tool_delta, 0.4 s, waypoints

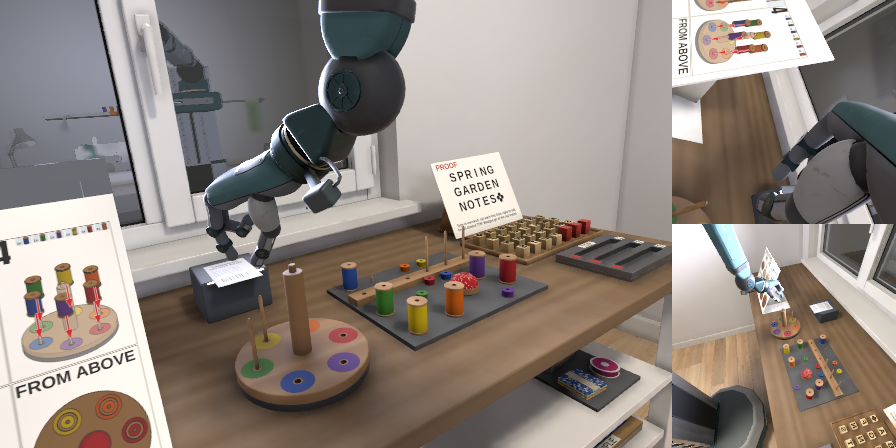R -123 146 445, -17 92 35, -95 -25 19, 7, tips 15 31 124, 15 62 125, 6 44 74. Base. Camera 323, -2 26 97, 100 9 0

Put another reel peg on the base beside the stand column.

R418457489506496516499t500501500i500500500m500500500 B500500500
